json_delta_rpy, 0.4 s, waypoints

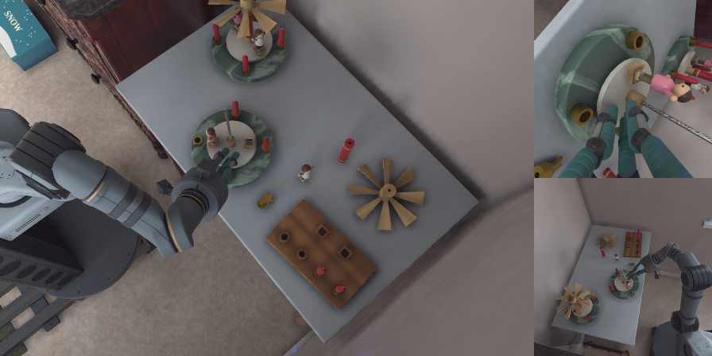R 491 -315 65, 67 38 -64, -14 91 39, 14. Camera 323 -652 1051, 20 23 -95, 77 -63 0

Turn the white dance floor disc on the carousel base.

{"arm": {"position": {"x": -3.4, "y": 3.7, "z": -4.1}, "rotation": {"roll": -0.1, "pitch": 0.0, "yaw": -1.5}}}
